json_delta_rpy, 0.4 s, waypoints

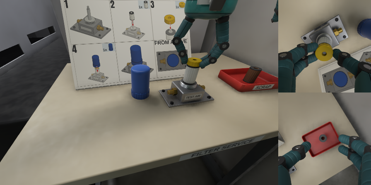R 552 -394 202, 38 -11 -92, -28 -96 1, 52, tips 0 -35 145, 12 34 147, -12 34 146. L 487 -138 114, 0 0 -100, 33 94 -1, 25, tips 0 22 145, 12 -20 146, -12 -20 146. Base. Head 0 35. Camera 195 0 220, 82 0 -58, 0 -100 0

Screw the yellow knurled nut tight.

{"right": {"position": {"x": 0.3, "y": 0.0, "z": -0.6}, "thumb": {"thumb_x": 0.0, "thumb_y": -0.2, "thumb_z": 0.0}, "index": {"index_x": 0.0, "index_y": 0.1, "index_z": -0.1}, "middle": {"middle_x": 0.0, "middle_y": 0.2, "middle_z": -0.1}}, "left": {"position": {"x": 2.5, "y": 1.3, "z": 0.0}, "rotation": {"roll": 0.2, "pitch": -0.4, "yaw": -49.7}, "grip": 0.08, "thumb": {"thumb_x": 0.0, "thumb_y": -13.3, "thumb_z": -4.4}, "index": {"index_x": 0.0, "index_y": 10.1, "index_z": -3.4}, "middle": {"middle_x": 0.0, "middle_y": 7.7, "middle_z": -2.4}}, "base": {"forward": 0.0, "left": -0.1, "turn_left": 0.0}}
